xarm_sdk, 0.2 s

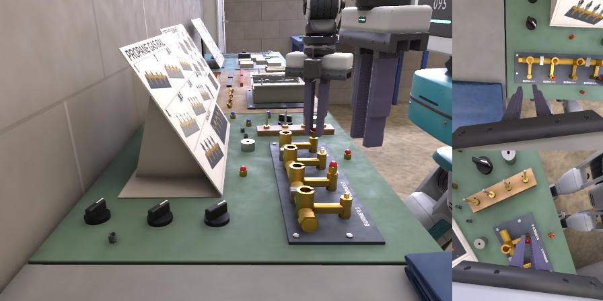R 376 4 59, 0 0 -100, -87 50 0, 13. L 360 280 147, 0 0 -100, 18 -98 0, 27. Base. Camera 531 757 316, 5 -93 -37, -100 -4 -3
right.set_servo_cartesian([375.6, 3.7, 59.0, 179.9, 0.0, -120.0])
right.set_gripper_position(88)
left.set_servo_cartesian([359.7, 280.1, 146.5, -179.9, -0.2, 10.3])
left.set_gripper_position(177)
base.move(0.0, 0.0, 0.0)

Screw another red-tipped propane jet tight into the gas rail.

right.set_servo_cartesian([377.0, 3.3, 57.0, 179.9, 0.0, -143.0])
right.set_gripper_position(0)
left.set_servo_cartesian([359.9, 280.0, 146.4, -179.9, -0.2, 10.3])
